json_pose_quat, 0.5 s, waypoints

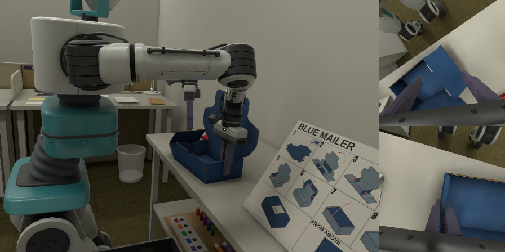R 507 -76 39, 0 0 -100, -10 99 0, 9. L 479 184 123, -5 -31 -95, 39 87 -31, 104. Base. Camera -11 -870 447, 41 87 -27, 91 -40 8
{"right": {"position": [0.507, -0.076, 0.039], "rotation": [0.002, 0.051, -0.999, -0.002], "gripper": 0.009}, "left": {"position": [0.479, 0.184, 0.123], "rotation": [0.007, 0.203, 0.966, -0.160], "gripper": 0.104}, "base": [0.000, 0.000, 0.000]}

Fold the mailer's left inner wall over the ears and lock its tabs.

{"right": {"position": [0.508, -0.077, 0.032], "rotation": [0.002, 0.051, -0.999, -0.001], "gripper": 0.000}, "left": {"position": [0.481, 0.179, 0.102], "rotation": [0.009, 0.027, 0.979, -0.200]}}
